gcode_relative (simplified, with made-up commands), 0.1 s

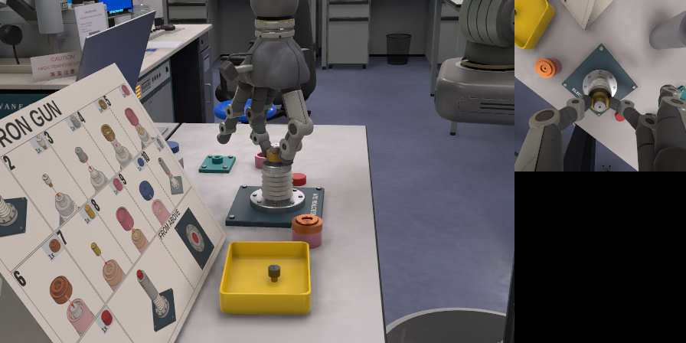R 390 488 107, 0 0 -100, 81 -58 0, 25, tips 0 -26 175, 30 108 170, 0 22 177, -30 96 176. Camera 109 1430 427, 30 -89 -34, -95 -31 -2

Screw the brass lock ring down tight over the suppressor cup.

G91 G1 X0.0 Y0.0 Z0.0 A0.0 B0.0 C-5.3 S10.8
